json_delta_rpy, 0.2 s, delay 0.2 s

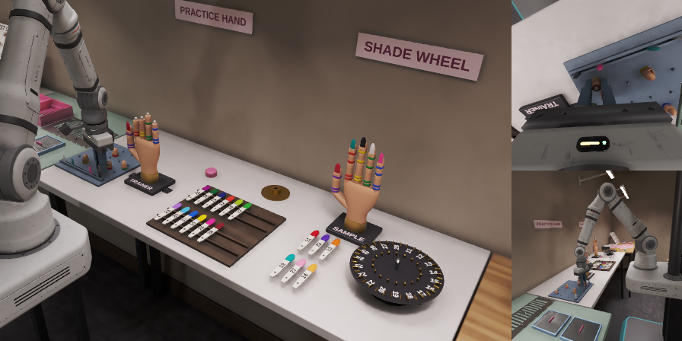R 447 215 831, 0 0 -100, 25 97 0, 16. Base. Camera -358 -896 1558, 72 49 -49, 58 -82 4

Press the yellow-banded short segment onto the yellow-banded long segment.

{"arm": {"position": {"x": 3.7, "y": -8.1, "z": 47.9}, "rotation": {"roll": 0.0, "pitch": -0.1, "yaw": -9.4}, "grip": 0.00}}
